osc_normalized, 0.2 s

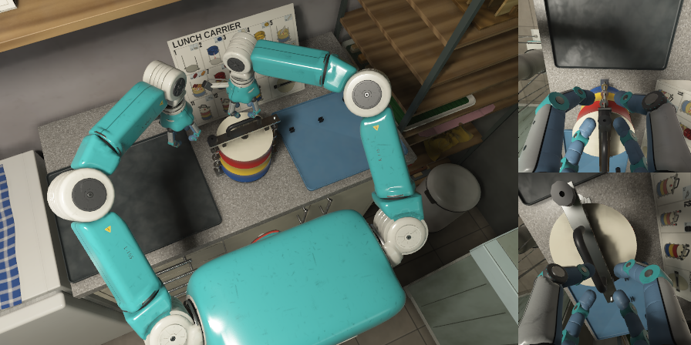R 499 -72 272, 1 1 -100, 46 -89 0, 33, tips 0 -23 123, 23 0 123, 0 23 123, -23 0 123. L 475 107 286, 0 0 -100, 67 74 0, 34, tips 0 23 123, 23 0 123, 0 -24 123, -23 0 124. Base. Camera -93 126 1156, 40 -17 -90, -38 -93 0

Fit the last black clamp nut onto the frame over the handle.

[0.054, -0.289, 0.001, -0.008, 0.008, 0.064, 0.48, 0.000, 0.000, 0.000, 0.000, 0.000, 0.000, 0.000, 0.000, 0.000, 0.000, 0.000, 0.000, 0.013, -0.291, -0.068, 0.000, 0.000, 0.000, 0.46, 0.000, 0.000, 0.000, 0.000, 0.000, 0.000, 0.000, 0.000, 0.000, 0.000, 0.000, 0.000, 0.000, 0.000, 0.000]
